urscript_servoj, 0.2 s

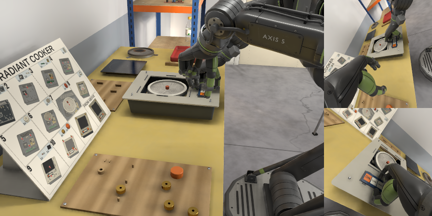R joints 69 11 -93 116 31 -98 102, 384 54 63, 0 6 -100, 100 0 0, 21, tips 17 22 107, 17 70 108, 6 45 63, -10 43 56, -22 42 51. L joints 73 88 -67 116 112 -63 -34, 383 319 196, 1 -1 -100, -53 85 -1, 59, tips 15 -10 124, 24 -84 125, 6 -84 125, -10 -40 66, -21 -39 60. Torso joints 352. Base. Camera 350 1015 506, 17 -87 -47, -98 -19 0
servoj([1.2096, 0.2004, -1.6251, 2.0279, 0.5481, -1.7114, 1.7827]) # right
rq_move(200) # right
set_thumb([0.017, 0.022, 0.107]) # right
set_index([0.017, 0.070, 0.108]) # right
set_middle([0.006, 0.045, 0.063]) # right
set_ring([-0.010, 0.043, 0.056]) # right
set_little([-0.022, 0.042, 0.051]) # right
servoj([1.2789, 1.5329, -1.1766, 2.0273, 1.9485, -1.0990, -0.5869]) # left
rq_move(98) # left
set_thumb([0.015, -0.010, 0.124]) # left
set_index([0.024, -0.084, 0.125]) # left
set_middle([0.006, -0.084, 0.125]) # left
set_ring([-0.010, -0.040, 0.066]) # left
set_little([-0.021, -0.039, 0.060]) # left
set_torso([0.352])
set_base([0.000, 0.000, 0.0000])

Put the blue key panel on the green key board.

rq_move(182) # right
set_thumb([0.016, 0.018, 0.107]) # right
set_index([0.016, 0.075, 0.108]) # right
set_middle([0.006, 0.044, 0.068]) # right
set_ring([-0.010, 0.043, 0.059]) # right
set_little([-0.022, 0.040, 0.055]) # right
rq_move(99) # left
set_thumb([0.015, -0.009, 0.124]) # left
set_base([0.000, 0.000, -0.0001])
